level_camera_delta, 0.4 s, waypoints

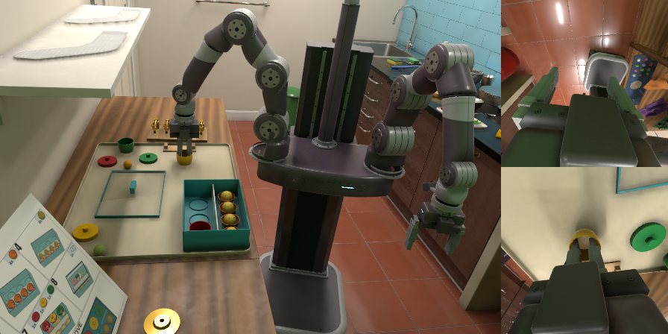R -178 644 1176, -1 100 0, -99 -1 -14, 19. L 525 655 780, 0 100 0, -99 0 13, 94. Base. Camera 681, 4 50 87, 100 -8 0

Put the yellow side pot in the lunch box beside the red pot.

R507461471500500500502 L500500500 B500500500
